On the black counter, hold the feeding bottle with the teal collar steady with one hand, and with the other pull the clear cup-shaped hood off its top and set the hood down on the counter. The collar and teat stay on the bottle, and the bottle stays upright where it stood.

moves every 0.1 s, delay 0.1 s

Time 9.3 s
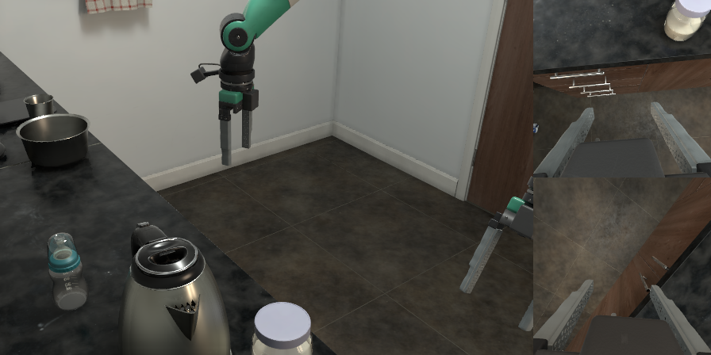C528 R487630518498600499460499408080e527521524 L579629402462588471440500580080e649552453

hold
B501497500
B503490500
B507479500
B511467500
B515457500
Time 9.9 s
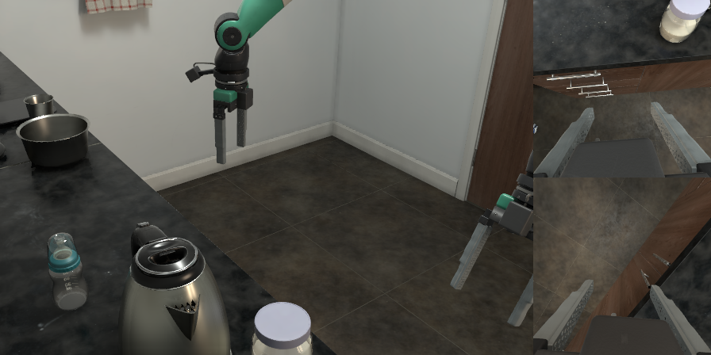C528 R481630523498600499460499408080e520521528 L573629406462588471440500580080e642552458

B518449499
B520442499
B521437500
B522433500
B523432500
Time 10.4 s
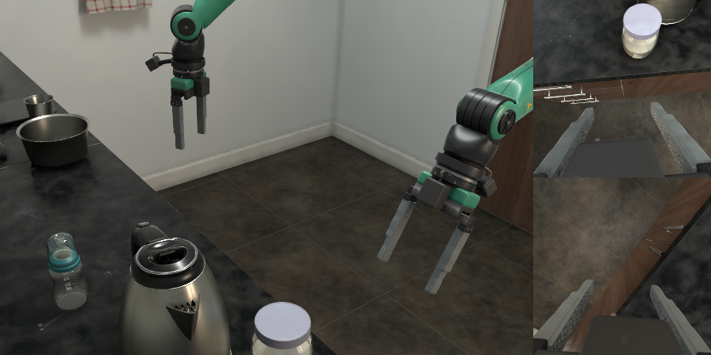C528 R455630540498600499460499408080e495521546 L548629424461588471440500580080e617552475

B523432499
B523434499
B521438499
B519444500
B516451500
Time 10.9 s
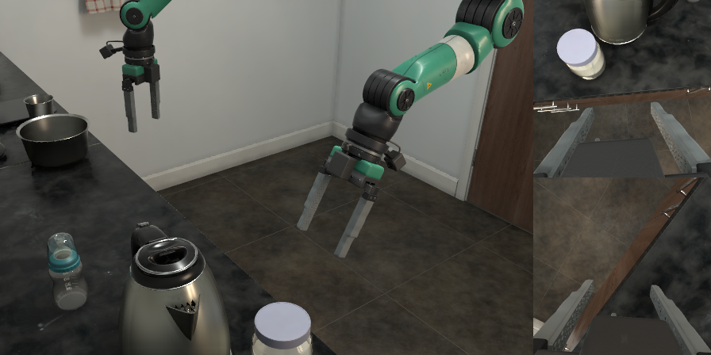C528 R427630560498600499460499408080e467521566 L519629443461588472441500580080e588552494

B514460500
B510470500
B505481500
hold
hold
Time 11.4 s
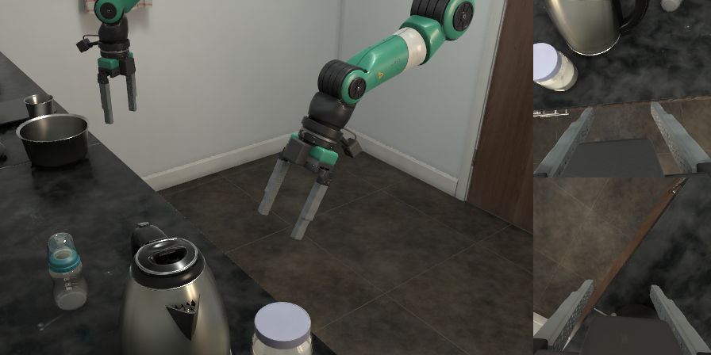C528 R415630569498600499460499408080e455521574 L507629452461588472441500580080e577552503

hold
hold
hold
hold
R491498491499504502500 L494497497499500501500
R482495481499509505500 L487493493498500502500
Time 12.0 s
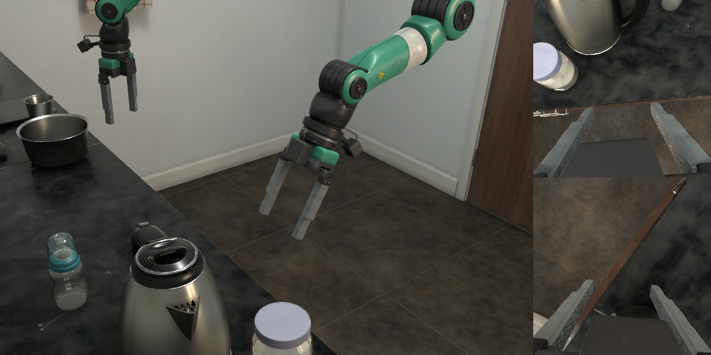C528 R416630569498600499460499408080e456522574 L508629452461588471441500580080e577552503

R472489466497516509500 L476488489496501503500
R466482454495521512500 L469484485495501504500
R463477445493524513500e505500476 L464481485494501505500
R464474440491524513500 L462479485494501506500
R468473438489524512500 L462477486494501506500
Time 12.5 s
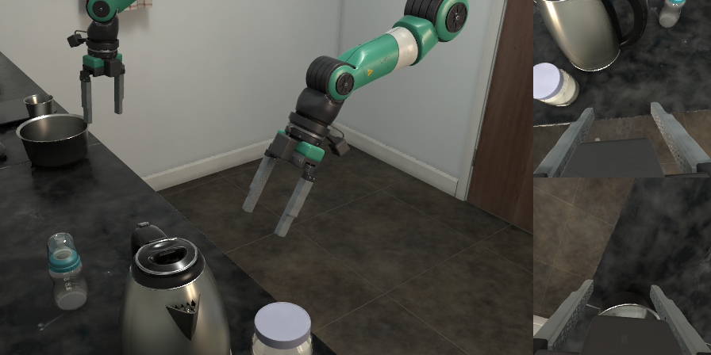C528 R405624554485599496441488420080e459524567 L498624447457584467441502581080e572552499

R471472436487524511500 L462477488495501506500
R476470435485523510500 L461475488495501506500
R480468434484523510500 L462475490495501506500
R485467434483522508500 L462475491495502506500
R489466434482521507500 L463474493495502506500
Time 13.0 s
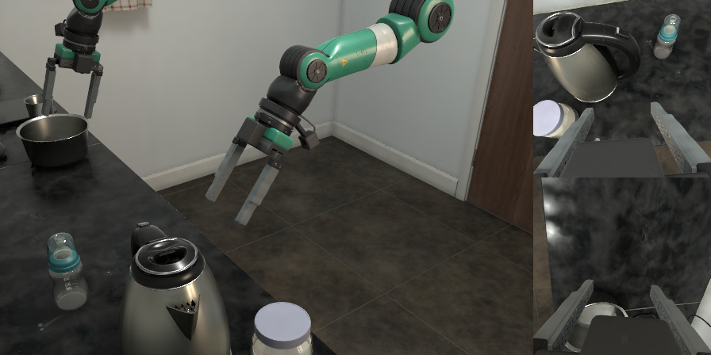C528 R395613529469594487422466446080e463525558 L483615442451578461442503581080e564551495

R492464434481520506500 L462473494495502507500
R497463434480519505500 L463473495495501507500
R501462435478519504500 L463473496495501507500
R505461436477518503500 L463471497495501507500
R509460437477517501500 L463471498496501507500
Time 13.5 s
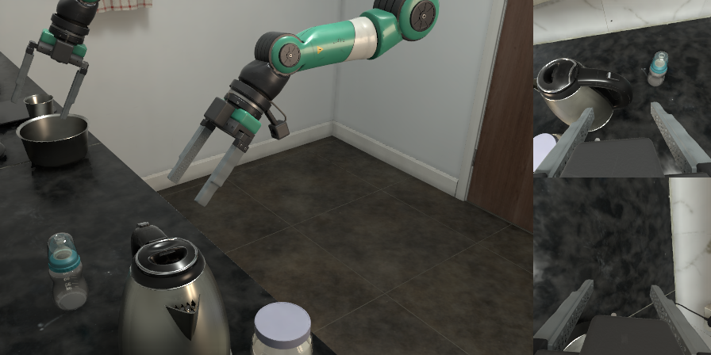C528 R393599504457586473415451480080e469527551 L469604440443571457443504582080e557549492

R512459438476516500500 L464470500496502507500
R516458439476515498500 L464470501496502507500
R519457440475514497500 L465469502496502507500
R523457442475514496500 L466469503496502507500
R526457444474513495500 L466468503497501507500
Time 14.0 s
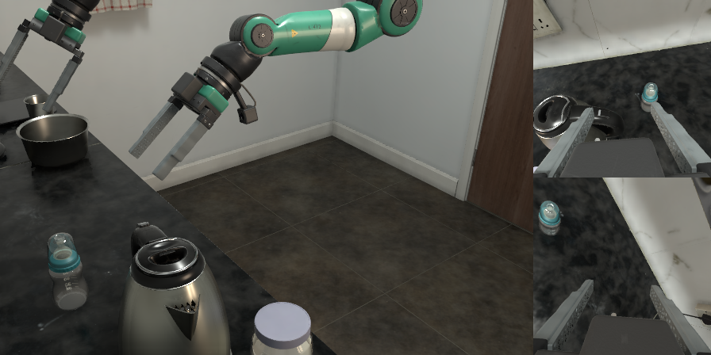C528 R398583480450576458414451514080e475529545 L455593440436563455444504583080e549547491

R530456446474512494500 L467468505497502507500
R532456448474511492500 L467468505497502507500
R535455450474510491500 L467467507497502507500
R537454452474509490500 L468467507497502507500
R540454455473508489500 L469466508497502508500
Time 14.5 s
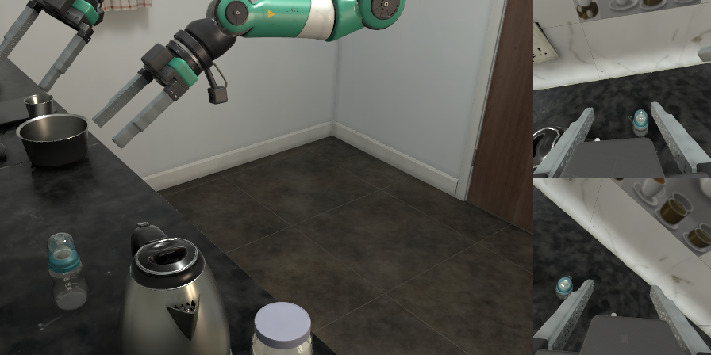C528 R410566460449563442415469542080e482531541 L442580441430554454446502584080e542543490

R541455458474507488500 L470467509497502508500
R537462466478506489500 L475472508
R530469474483504491500 L480478507499501505500
R519481485489502494500 L488486505
hold
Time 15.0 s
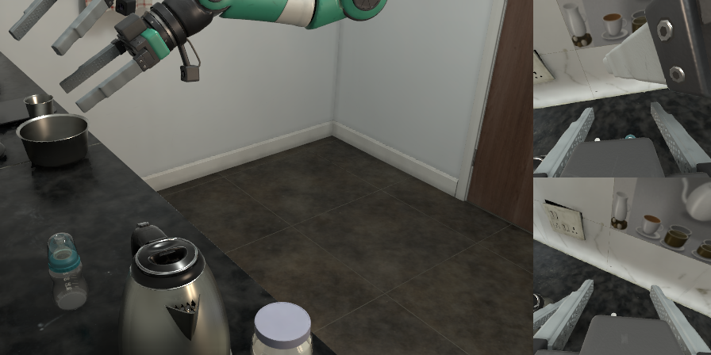C528 R424550446451551430417496555080e488532539 L432569444425547454448500585080e536540490

hold
hold
hold
hold
R500502500 L500502500
R500506500e500506500 L500506500e500506500
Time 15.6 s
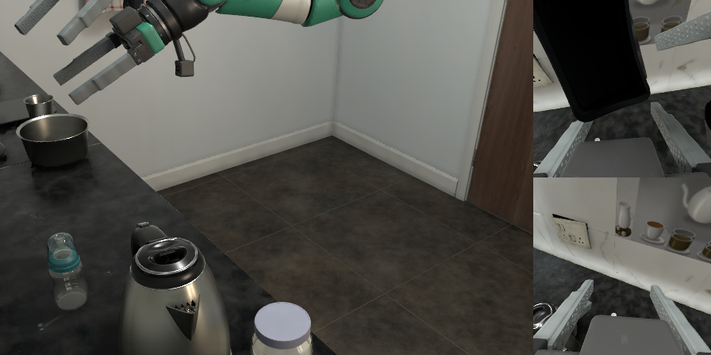C528 R426549445452550428417500555080e488532539 L431568445424546454448500585080e536540490

R500511500e500511499 L500511500e500512500
R500517500e500518499 L500517500e500519500
R500522500e500523499 L500522500e500524500
R500527500e500527500 L500527500e500527500
R500532500e500529500 L500532500e500529500
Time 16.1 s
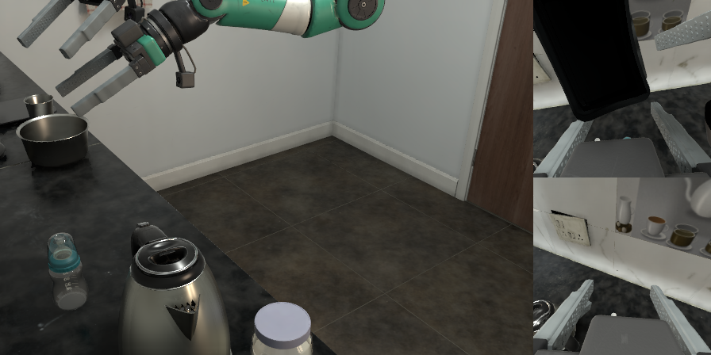C528 R426556445452550428417500555080e488539539 L431575445424546454448500585080e536547490

R500535500e501530501 L500535500e500529500
R500534500e501530501 L500534500e500529500
R500531500e500529500 L500531500e500529500
R500529500e500529500 L500529500e500529500
R500529500e500529500 L500529500e500529500
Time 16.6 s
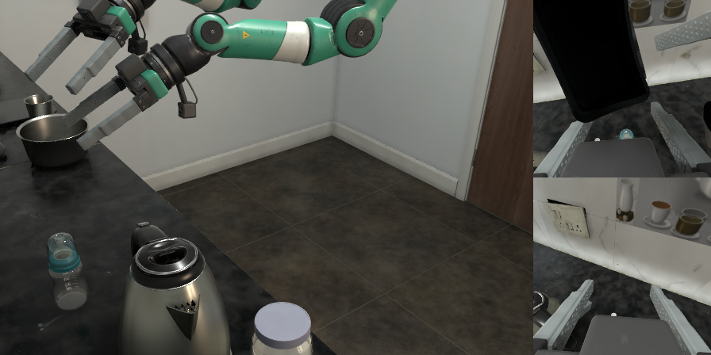C528 R426568445452550428417500555080e488550539 L431587445424546454448500585080e536558490

R500529500e500529500 L500530500e500529500
R500529500e500529500 L500529500e500529500
R500530500e500529500 L500529500e500529500
R500529500e500529500 L500528500e500529500
R500528500e500529500 L500528500e500529500
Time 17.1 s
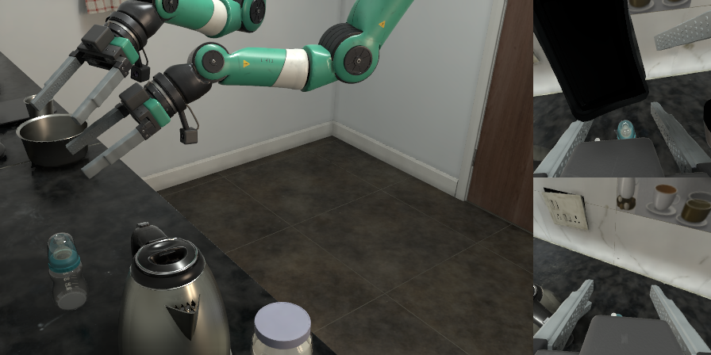C528 R426580445452550428417500555080e488561539 L431599445424546454448500585080e536569490

R500529500e500529500 L500529500e500529500
R500528500e500529500 L500529500e500529500
R500530500e500529500 L500530500e500529500
R500529500e500529500 L500529500e500529500
R500528500e500529500 L500528500e500529500
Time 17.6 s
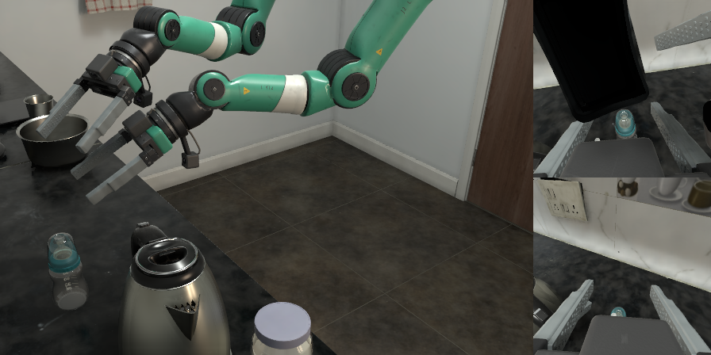C528 R426591445452550428417500555080e488573539 L431610445424546454448500585080e536581490

R500528500e500529500 L500528500e500529500
R500529500e500529500 L500529500e500529500
R500529500e500529500 L500530500e500529500
R500529500e500529500 L500529500e500529500
R500529500e500529500 L500528500e500529500
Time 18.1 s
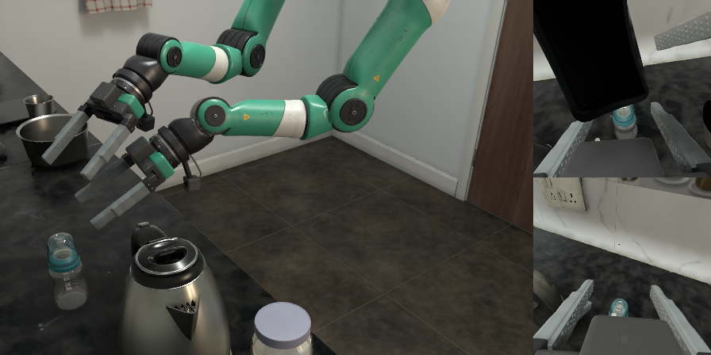C528 R426602445452550428417500555080e488584539 L431621445424546454448500585080e536592490

R500529500e500529500 L500529500e500529500
R500529500e500529500 L500529500e500529500
R500528500e500529500 L500529500e500529500
R500529500e500529500 L500529500e500529500
R500528500e500529500 L500528500e500529500
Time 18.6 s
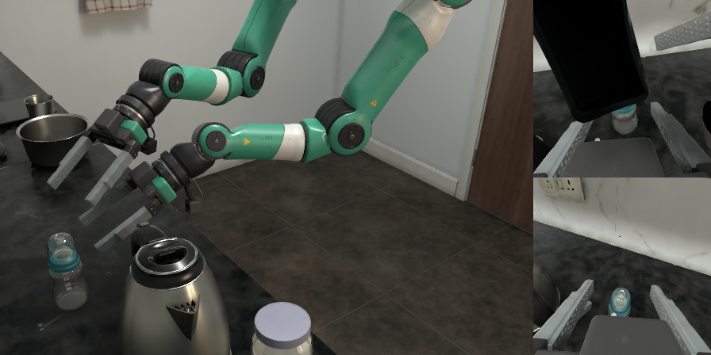C528 R426613445452550428417500555080e488595539 L431632445424546454448500585080e536603490

R500527500e500529499 L500527500e500529500
R500524500e499528499 L500524500e500529500
R500520500e499525499 L500520500e500526500
R500514500e499518499 L500514500e500519500
R500508500 L500508500
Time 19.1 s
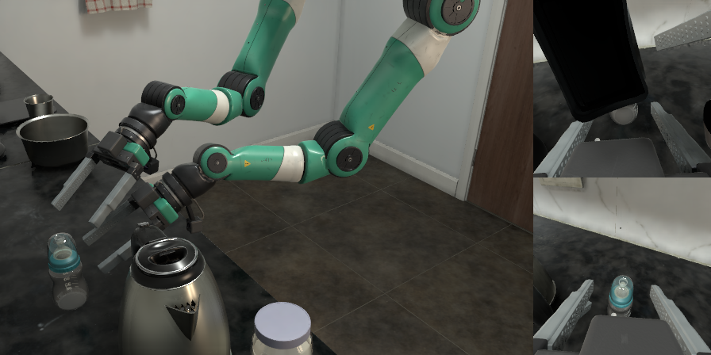C528 R426622445452550428417500555080e488605539 L431641445424546454448500585080e536614490

hold
hold
hold
R498506498502500498489 L494505496
R496510496504500497500 L487509492499501501500
R492514493507500495500 L479512487
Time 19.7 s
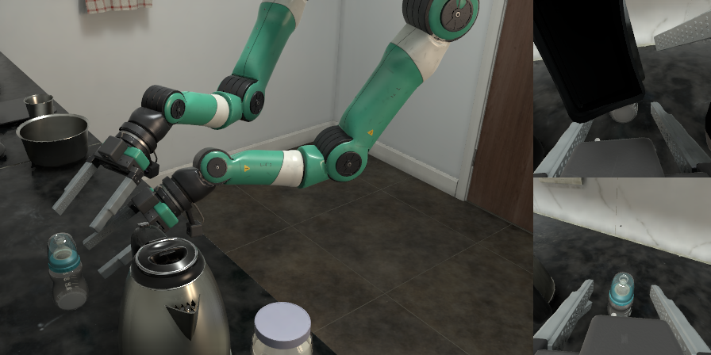C528 R426624444453551429417500555076e487605538 L430643444424546454448500585080e535614490

R490517490509500494500 L475514484498501502500
R490520489511500492500 L474515484
R491520489512500491500 L476515485499500502500
R493518490512500491500 L480512487
R494516492512500492500 L484509492500500501460
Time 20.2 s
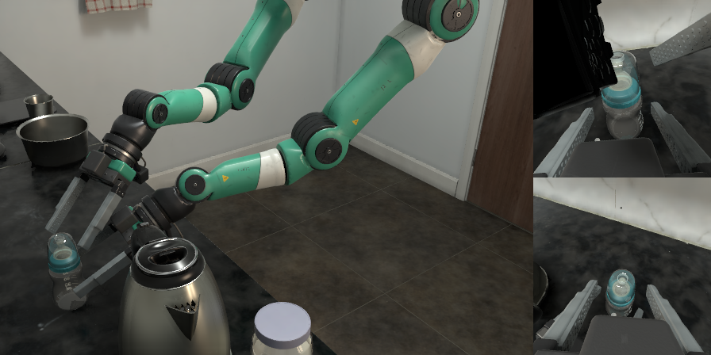C528 R422631440458565437417500555069e481594530 L420649437423543453448500585080e523603485

R496513493510500493500 L490506496500501500460
R497510495508500495500 L495504500500501500460
L498503501500501500460
R500503499503500498500 L500502501500500500471
hold
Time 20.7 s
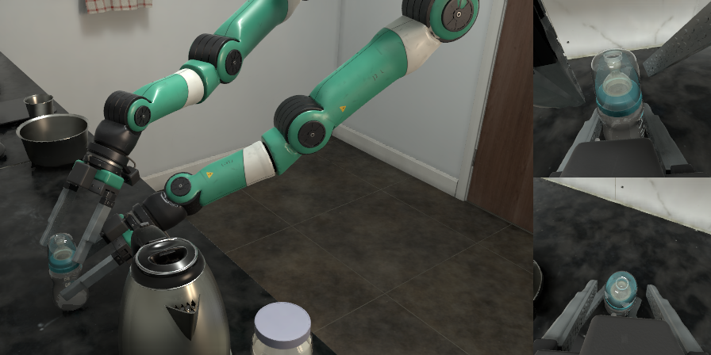C528 R421635438462573443417500555069e477579523 L418650437422542453449500586050e518596483

R500501501501500499464
hold
R500501501500500500500
hold
hold
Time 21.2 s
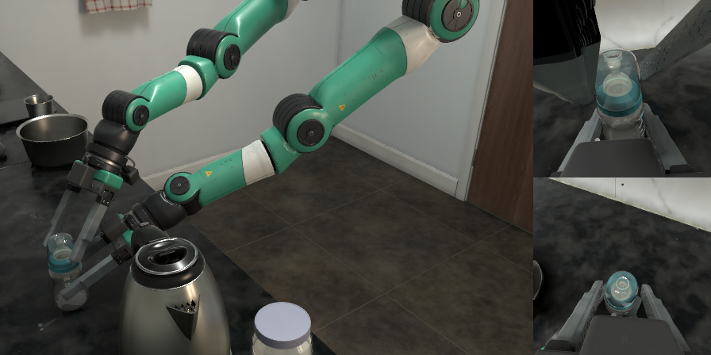C528 R421635438463574444417500555046e477577523 L418650437422542453449501586050e517596483

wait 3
R500497500
R500492500
R500486500
R500479499499500501500
R500479499494500505500
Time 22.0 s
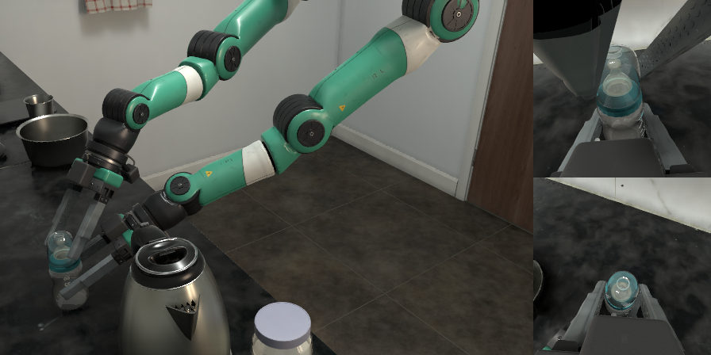C528 R421632438463574444417500556045e477579523 L418650437422542453449500586050e517596483

R500479500489500508500
R500477500486500510500
R500475501486500509500
R500479501490500507500
hold
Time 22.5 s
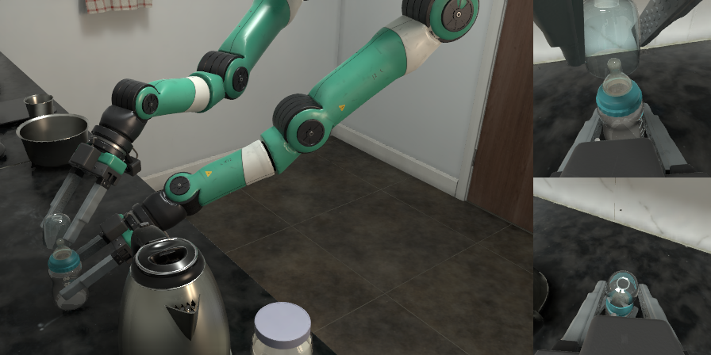C528 R420624438456562435417500556045e481593529 L418650437422542453449500586050e517596483

hold
hold
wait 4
R501501499
hold
hold
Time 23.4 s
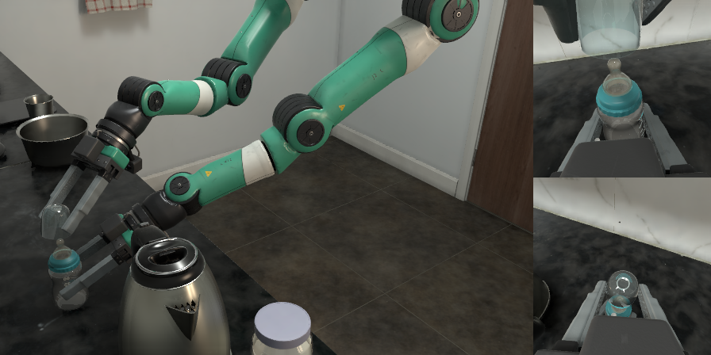C528 R420621438455559433417500556045e482594530 L418650437422542453449500586050e517596483

hold
hold
R494500510498500501500
R488501522496501502500
R479506538495504503500
R473512548496508503500 L501501500
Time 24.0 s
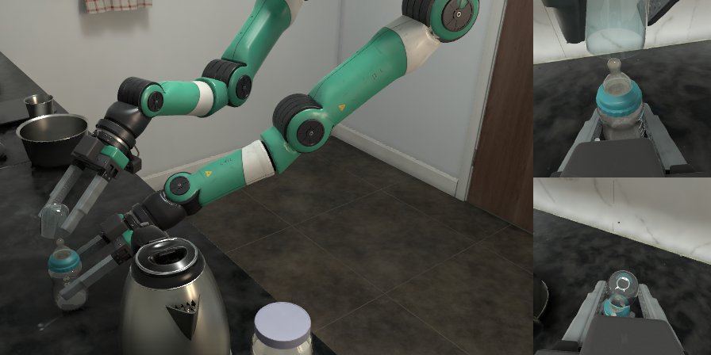C528 R419622441454557432417500556045e481598534 L418650437422542453449500586050e517596483

R470524552499511500500
R471537551504513497500
R476550544509511492500
R481559536513509489500
R487560526514505487500
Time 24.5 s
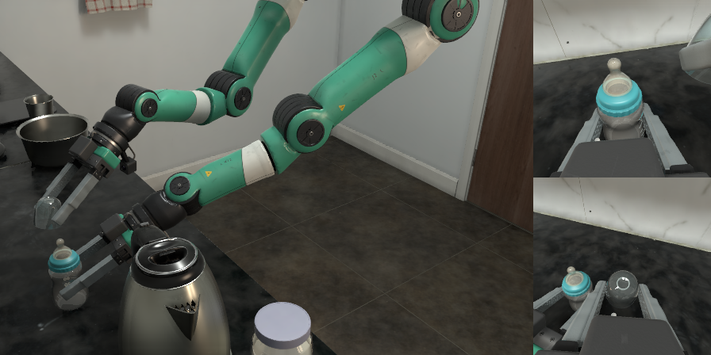C528 R408634460447560440425500567045e480604542 L418650437422542453449500586050e518596483

R492557517513503488500
R496548510510501491500
R499538505
R500527503
R500518501
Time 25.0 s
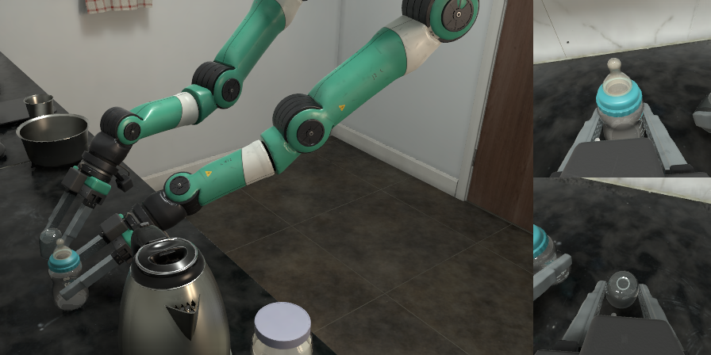C528 R405653465453574451428500569045e475598539 L418650437422542453449500586050e517596483

R500510500
R501505500
hold
hold
hold
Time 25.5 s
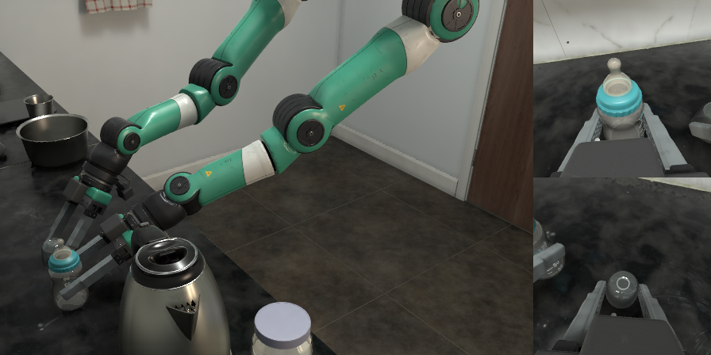C528 R405657465453574451428500569045e475597538 L418650437423543453448500586050e517596483

L500500500
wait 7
R501501500500500500531 L501500500500500500530
hold
hold
R500500500 L500500500
R499500500
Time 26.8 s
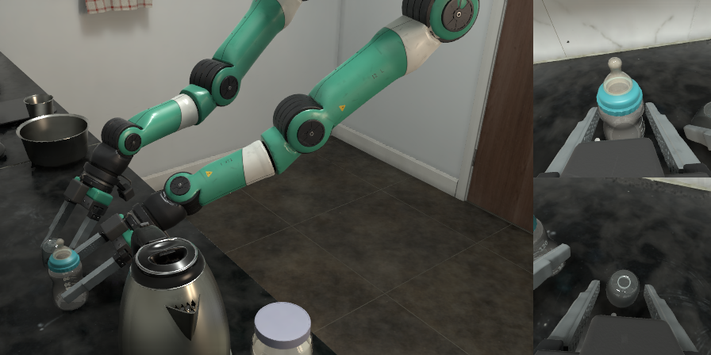C528 R405657465453574451428500569076e475597538 L418650437423543453448500586079e518596483

hold
R500499501 L501499500
R502492502 L506497501500499500500
R504485504 L511495505500500500500
R507479506498500501500 L519492511
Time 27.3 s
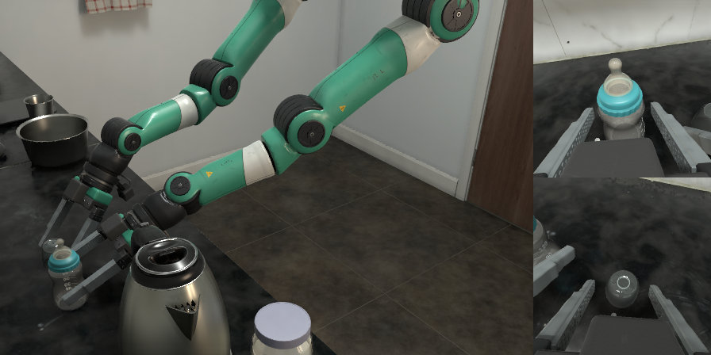C528 R405656466453574451428500569076e476599539 L418649436423542453448500585080e520600484

R510474509494500505500 L527487517501501500500
R513470513490500510500 L535482522
R517465517487500513500 L540478525
R518463519486500514500 L538479524
R517466518488500512500 L532482519
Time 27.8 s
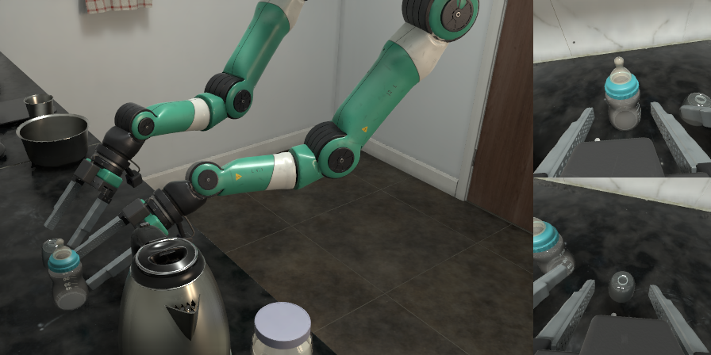C528 R410645470447564444428500569076e485612550 L430644444423543454448500586080e537615491

R513473514491500509500 L522487513
L513492507
hold
hold
hold
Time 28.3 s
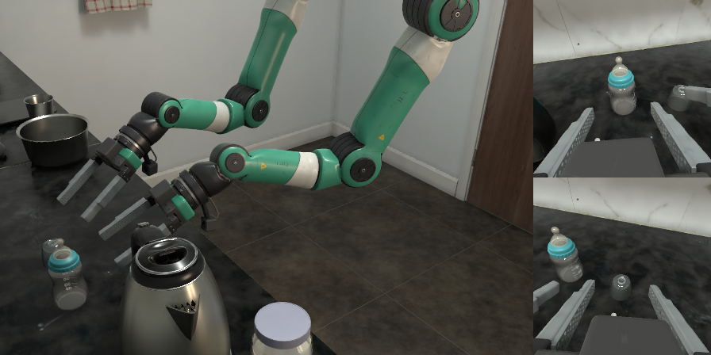C528 R414637474442553439428500569076e491617555 L437640448423543454449500586080e543619493

hold
hold
hold
hold
hold
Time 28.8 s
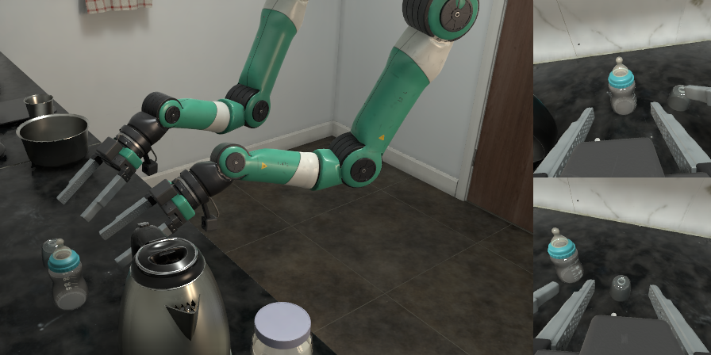C528 R414637474441553439428500569076e491617555 L437640448423543454449500586080e543619493

hold
hold
